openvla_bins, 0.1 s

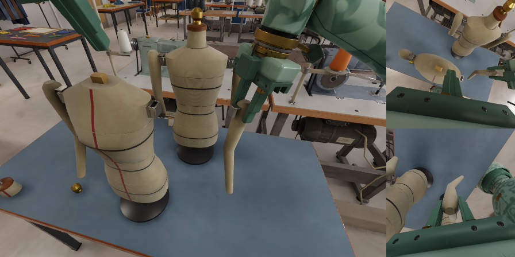R 106 -38 365, -19 76 62, 36 65 -67, 35. L -134 -126 241, 11 36 93, 99 -3 -10, 0. Base. Head -2 41. Camera 558, 0 -75 -66

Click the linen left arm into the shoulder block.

116 126 120 127 141 134 59 126 127 128 130 132 134 0 128 128 128 128 128
